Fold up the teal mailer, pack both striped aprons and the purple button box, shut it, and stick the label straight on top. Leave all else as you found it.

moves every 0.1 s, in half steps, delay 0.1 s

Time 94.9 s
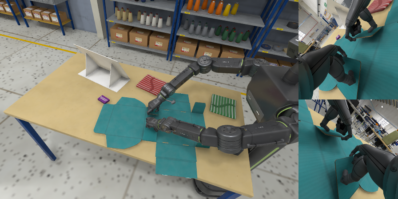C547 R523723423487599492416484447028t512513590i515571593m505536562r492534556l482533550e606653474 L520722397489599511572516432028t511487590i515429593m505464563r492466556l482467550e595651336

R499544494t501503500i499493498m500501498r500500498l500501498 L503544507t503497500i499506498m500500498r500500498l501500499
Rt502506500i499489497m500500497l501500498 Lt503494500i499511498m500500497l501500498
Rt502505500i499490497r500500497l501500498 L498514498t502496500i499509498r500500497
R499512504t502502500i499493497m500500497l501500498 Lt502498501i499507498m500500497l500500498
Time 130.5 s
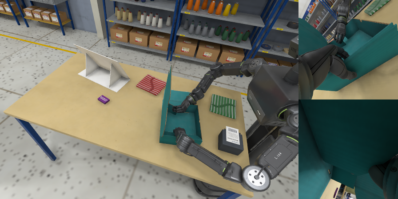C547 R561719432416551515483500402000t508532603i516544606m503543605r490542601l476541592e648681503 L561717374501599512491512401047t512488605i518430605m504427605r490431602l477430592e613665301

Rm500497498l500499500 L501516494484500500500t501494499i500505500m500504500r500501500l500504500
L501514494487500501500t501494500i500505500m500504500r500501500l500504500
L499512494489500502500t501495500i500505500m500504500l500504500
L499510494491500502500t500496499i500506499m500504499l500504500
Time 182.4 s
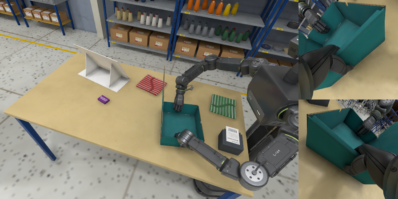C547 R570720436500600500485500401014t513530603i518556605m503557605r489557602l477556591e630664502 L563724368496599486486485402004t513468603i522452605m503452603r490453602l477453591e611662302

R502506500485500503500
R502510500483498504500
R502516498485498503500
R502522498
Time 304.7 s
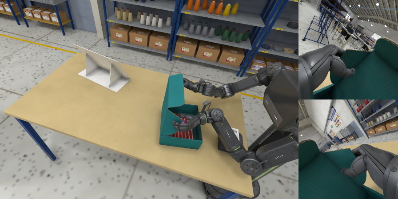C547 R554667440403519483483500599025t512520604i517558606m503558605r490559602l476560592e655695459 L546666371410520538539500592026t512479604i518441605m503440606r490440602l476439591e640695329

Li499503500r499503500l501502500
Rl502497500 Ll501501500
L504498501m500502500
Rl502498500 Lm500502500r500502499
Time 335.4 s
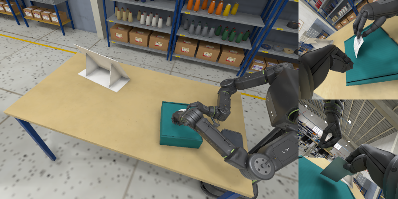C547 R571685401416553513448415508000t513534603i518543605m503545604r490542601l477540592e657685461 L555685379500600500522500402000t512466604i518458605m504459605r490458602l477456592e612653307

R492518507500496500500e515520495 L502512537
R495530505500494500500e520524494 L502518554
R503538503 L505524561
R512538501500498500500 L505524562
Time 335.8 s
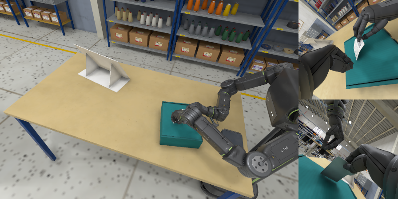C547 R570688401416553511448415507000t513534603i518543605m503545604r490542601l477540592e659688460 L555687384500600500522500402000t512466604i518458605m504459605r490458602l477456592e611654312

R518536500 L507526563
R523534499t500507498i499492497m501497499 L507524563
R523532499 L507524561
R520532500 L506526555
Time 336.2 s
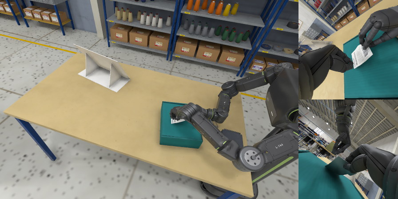C547 R573694401416553511448415507000t513534604i518542605m504544604r490542601l477540592e662691460 L555691394500600500522500402000t512466604i518458605m504459605r490458602l477456592e609656318

R518528500 L506526546
R516524500t501509497 L506528536
R515522499 L506528528
R512518501 L507528522
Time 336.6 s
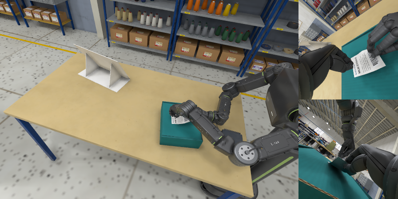C547 R575699401416553511447415507000t513534604i518542605m504544604r490542601l477540592e664693460 L556695401500600500522500402000t512466604i518458605m504459605r490458602l477456592e608658323

R510516500 L506528518
Re513514495 L505528513
R506506501 L505530507
R504502501 L503530503
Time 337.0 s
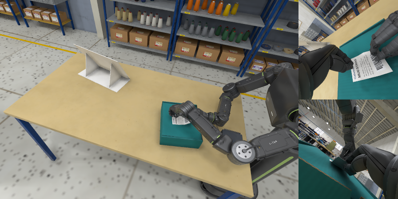C547 R576701401416553511447415507000t513534604i518542605m504544604r490542601l477540592e666695459 L556701403500600500522500402000t512466604i518458605m504459605r490458602l477456592e608660325

L502528500
L502528500
L502526500
L504520501
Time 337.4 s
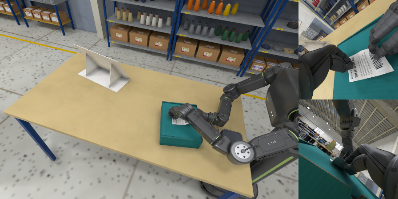C547 R576701401416553511447415507000t513534604i518542605m504544604r490542601l477540592e666695459 L556704403500600500522500402000t512466604i518458605m504459605r490458602l477456592e609662325

Lt502490497i499505498m500502499
Lt503479490i499512495m500505497
Lt505470482i498517491m501508495
L502516502
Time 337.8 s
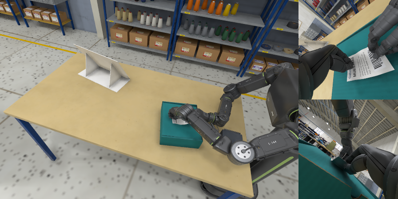C547 R577701400416553511448415507000t513534604i518542605m504544604r490542601l477540592e666695459 L556705403499600500522500402000t512463604i520461604m503460604r490458602l477456592e609662325

Lt504477487i496511494m500506497
Lt504476486i497513493m498507497
hold
R499500504
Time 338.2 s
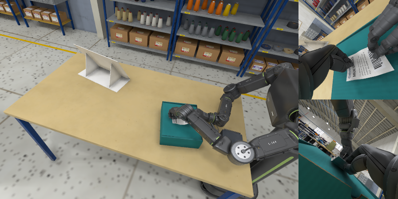C547 R577701401416553511448415507000t513534604i518542605m504544604r490542601l477540592e666695459 L556705404499600500522500402000t511459602i518463603m503460603r490458602l477456592e609663326

hold
hold
R499498504t501505499i500496499m500499500
Rt499500500i499500500m500499500
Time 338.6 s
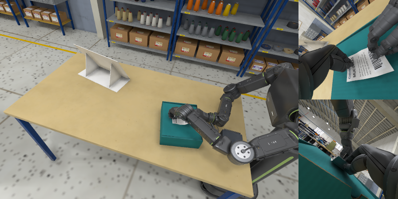C547 R576701401416553511448415507000t513534604i518542605m504544604r490542601l477540592e666695459 L556705404499600500522501402000t511458602i518463603m502461603r490458602l477456592e609663326

R499496504t500499500i500501500m500501500r500501500l500501500
R501496504t499498500i500504501m500502500r500502500l500502500
R505494505t499498500i500504500m500503500r500503500l500503500
R510494502t499497500i500503500m500504500r500504500l500504500
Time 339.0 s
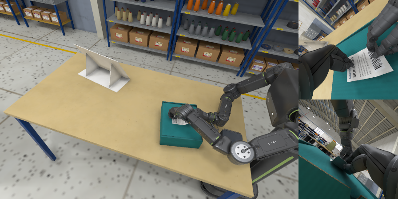C547 R576701401416553511448415507000t514532604i518543606m504546605r490544601l477542592e666695459 L556705404499600500522501402000t511458602i518463603m502461603r490458602l477456592e609663326

R516494502t498490500i500510499m500509500r500510500l500512500
R523492499t497483499i500517500m500511500r500514501l499517500
R531490497t498481498i500518499m500512500r500511501l500517500
R542486495t498483498m500510501r500509500l500511500e528520502
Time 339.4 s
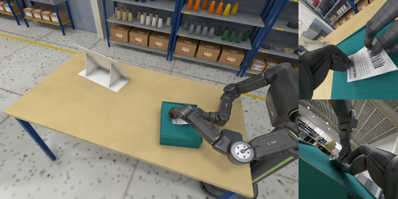C547 R578700401416553511448415507027t513518604i517557606m504557605r490557602l476559592e667696460 L556705404500600500522500402000t511458602i518463603m503461603r490458602l477456592e609663325

R553480493t498487498r499506500l501507500e541530499
R553480500t500502501l500503500e552536495
R558482517499498496500t501507501e561534511
R562486542500498492500t501508501r500501500
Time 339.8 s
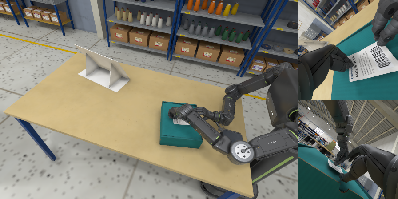C547 R585698401416553510447415507041t512509604i517563605m504563605r489563602l477565592e674700460 L556705404499600500522501402000t511458602i518463603m502461603r490458602l477456592e609663326

R568492574499496485500
R566498592498494483500
R551500577499494485500
R530502548 Lt505481489i498510495m502505498
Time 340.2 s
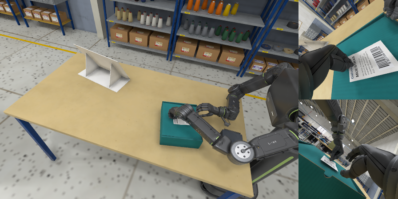C547 R597697413420560507440420506035t513515604i517563605m504563605r489564602l477565592e685701472 L556705404499600500522500402000t511458602i518463603m502461603r490458602l477456592e609663326

Lt503488494i500506498m501502500
Lt504480488i499510495m501505498
Lt503485492i498506497m500504499
Lt503484491i497507496m501504498
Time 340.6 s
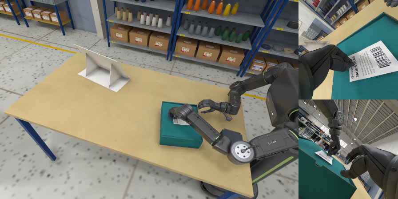C547 R598697415421561507439421505035t513515604i517563605m504563605r489564602l477565592e686701475 L556705404499600500522501402000t512458602i518463604m503461603r490458602l477456592e609663326

Lt504484491i498508496
Lt504482490i497508496
Lt504478487i498512494m500506498
R498500500 Lm500506497
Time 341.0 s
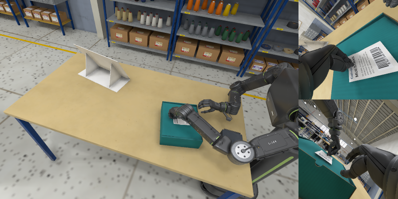C547 R598697415421561507439421505035t513515604i517563605m504563605r489564602l477565592e686701475 L556705404500600500521500402000t511458601i518463604m504460603r490458602l477456592e609663326

Lt505480488i498511494m500506498
Lt505482490i499509495m500505498
hold
Lt505478487i498512494m501506498
Lt506479487
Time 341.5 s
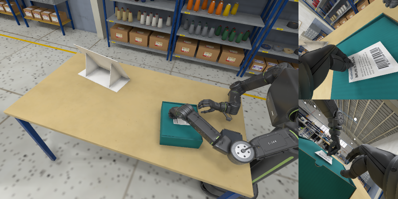C547 R598697415421561507439421505035t513515604i517563605m504563605r489564602l477565592e686701475 L557705404500600500521500402000t511457601i517463603m502461603r490458602l477456592e609663326

hold
R500520508 Lt504488494i499506497m501503500
R503552523e521500517
R503574531e530500521 Lt503490495i499504498m501502500
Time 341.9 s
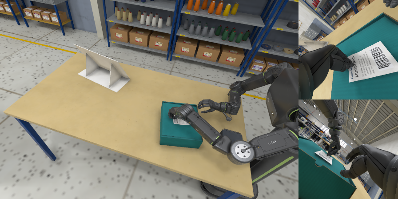C547 R598698416421561507439421505035t513515604i517563605m504563605r489564602l477565592e687701476 L556705404499600500522500402000t511457601i518464603m503461603r490458602l477456592e609663326

R502576527e525502516 Lt501496498i500501500m500500501
R498562518e517502506 L502512498t500501500i500498501m500499502
R492546508e507502497 L502510498t499505501i501496502m500498502
R491530504e501502496 L509510498t500500499i500498500m500499501
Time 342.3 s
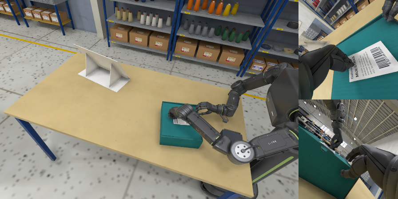C547 R598710420421561507439421505035t513515604i517563605m504563605r489564602l477565592e691701477 L556705404499600500522500402000t511459602i519463604m503461603r490458602l477456592e609663326

R494518501 L521510498t502487493i499505497m500502499
L536510496t504477486i498511494m501505497
R500504500 L546510496m501505498e509502469
L551510493t504479487
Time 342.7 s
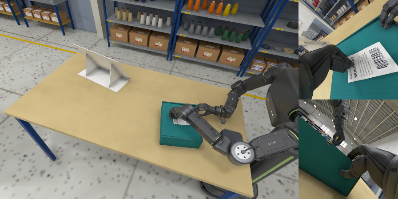C547 R597712420421561507439421505036t513515604i517563605m504564606r489564602l477565592e691701477 L559705404499600500522500402000t512457600i518464603m504461603r490458602l477456592e609663323

Rm499498499 L553510493t505481489i499511494
L553510493t505481489
L553510493
L554512496
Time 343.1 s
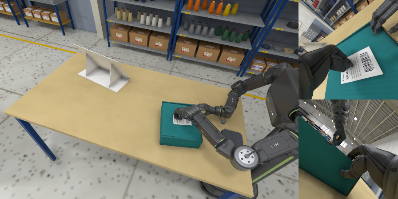C547 R597712420421561507439421505036t513515604i517564605m503564605r489564602l477565592e691701477 L566705403499600500522500402000t511455600i517465602m503460603r490458602l477456592e611663318

Ri501499500m500497500 L554512496
L554510496t503488494i500506496m500504499
L555510494t502496499i501501498m500502500
L546510494t501505503i502497501m500499502
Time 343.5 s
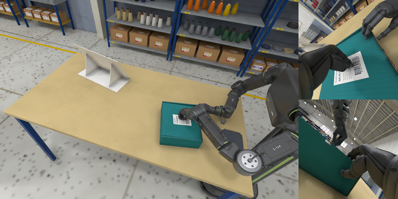C547 R597712420421561507439421505036t513515604i518564605m503564605r489564602l477565592e691701477 L573706402499600500522501402000t511455600i516465602m503460603r490458602l477456592e613663314

Ri500498500m500497500 Lt500507503i503496502
Lm500499502
Rm500496499 Li502497502
Lt498506501
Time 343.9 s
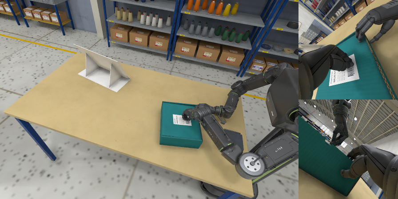C547 R597712420421561507439421505036t513515604i518563605m503564605r489564602l477565592e691701477 L578706402499600500522501402000t512456601i519463603m503461603r490458602l477456592e614664312

hold
Rm500496500 Lt497507501i502496501m500498502
Lt497505501i502497501
R502496502t500497500i500502500m500499500r500504500l500504500 L507504497t497505501m499497502l500499500
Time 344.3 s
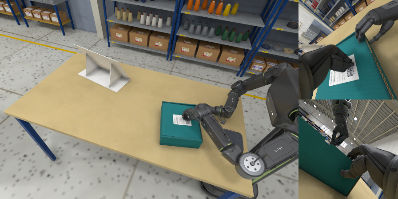C547 R597712420421561507439421505036t513515604i518563605m503564605r489564602l477565592e691701477 L578706402499600500522501402000t512457601i520463604m503461603r490458602l477456592e614664312

R508464510t500491500i499509500m500507500r500509500l500509500 L512472484498498498500t496515504i504489504m498490504r499491502l498491502
R515428524t500486500i499517499m500511500r500514500l500512499 L516436467500496498500t496532504i504472505m497472505r499476502l497478502
R522408538t500486501i500516500m500517500r500513500l500511497e502472546 L518414438502494500500t495541503i502460503m498462503r499468500l500468498
R524406548t500491500i500509500m500511500r500509500l500507497e504464554 L519414412503490503500t499533500i499469500m501470499r501476499l501476496
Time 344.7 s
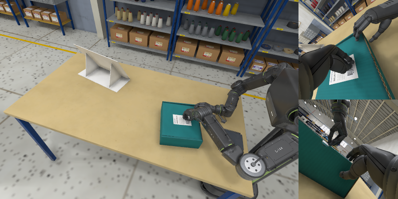C547 R598706422422562507439421505057t512505604i517576605m503572606r489575602l477576591e691700480 L579701399500600500523500403020t509477605i524445608m500443608r488442605l474441595e615661308

R525418555e508460557 L520428390506486501500t501519499i498481498m502487498
R520426560i500499500l500501500 L519440377506482501500t503508499i498489498m502493498r501491498l501493497
R519432564500502500500l501499501 L516446370508482502500i497495498r500494499l501495498
R519434564l500499501 L517448367508480502500i497498499
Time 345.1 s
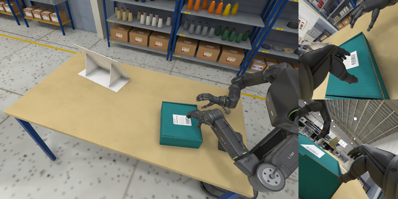C547 R601693430422562507439421505069t512498604i517581605m503580606r489581602l476582589e693693489 L582690383498600503530504405070t510502604i521418607m502421606r490421603l476421590e624654291

R521434564l500501500 L517448367508480502500t501500500i498501499
R519436562 L518450371506482501500
R514452546 L515462405504486501500t501500501i499501500
hold
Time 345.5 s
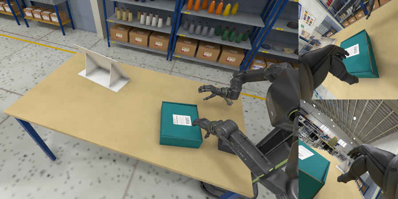C547 R603683440422562507438421506069t512498604i517580605m503580606r489581602l477581589e696687497 L584682363496600507539508408071t511502604i519419605m503419606r489419602l477419589e638644277

Rl500501500
Lt501500500m501501499
hold
Lt501500500
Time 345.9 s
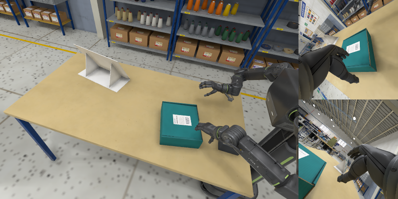C547 R604681442422562507438421506069t512498604i517580605m503580606r489581602l477581589e697686498 L584681359496600508542509409070t512502604i518419606m503420605r489419602l477419589e641642276

hold
hold
R504500501
R506500501
R506498501
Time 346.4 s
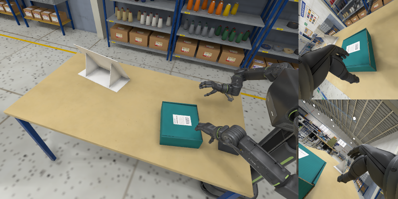C547 R604681442422562508439421506069t512498604i517580605m503580606r489581602l477582589e697686498 L585681359496600508542509409070t512502604i518419606m504420605r489419602l477419589e641642275

hold
hold
hold
hold
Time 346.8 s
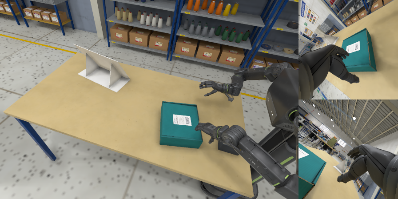C547 R604681442422562508439421506069t512498604i517580605m503580606r489581602l477582589e697686498 L585681359496600508542509409070t512502604i518419606m504420605r489419602l477419589e641642275

hold
hold
hold
hold
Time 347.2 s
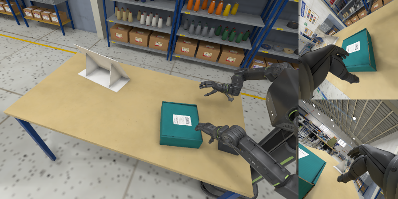C547 R604681442422562508439421506069t512498604i517580605m503580606r489581602l477582589e697686498 L585681359496600508542509409070t512502604i518419606m504420605r489419602l477419589e641642275

hold
hold
hold
hold
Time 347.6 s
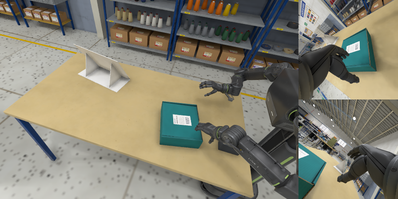C547 R604681442422562508439421506069t512498604i517580605m503580606r489581602l477582589e697686498 L585681359496600508542509409070t512502604i518419606m504420605r489419602l477419589e641642275

done
